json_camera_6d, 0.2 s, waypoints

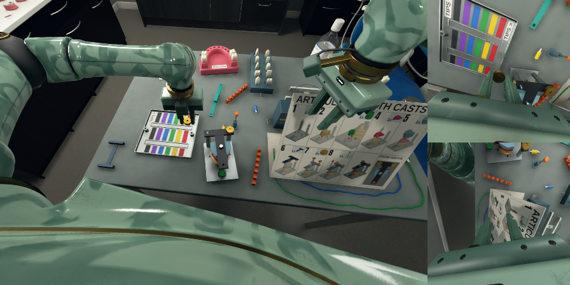R 236 -56 387, -1 49 87, -24 -84 48, 32. L -87 -74 567, -1 50 87, 100 0 1, 24. Base. Head 15 60. Camera 592, 0 -50 -87
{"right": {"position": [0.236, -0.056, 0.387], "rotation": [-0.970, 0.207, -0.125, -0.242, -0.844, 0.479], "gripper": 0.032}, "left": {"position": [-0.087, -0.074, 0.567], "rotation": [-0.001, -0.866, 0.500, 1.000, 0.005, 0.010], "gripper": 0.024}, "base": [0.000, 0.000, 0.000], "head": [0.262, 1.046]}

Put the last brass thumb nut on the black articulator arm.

{"right": {"position": [0.284, -0.040, 0.371], "rotation": [-0.985, 0.148, -0.083, -0.170, -0.851, 0.496], "gripper": 0.032}, "left": {"position": [-0.044, -0.060, 0.555], "rotation": [-0.058, -0.864, 0.500, 0.998, -0.046, 0.035], "gripper": 0.018}, "base": [0.000, 0.000, 0.000], "head": [0.261, 1.045]}
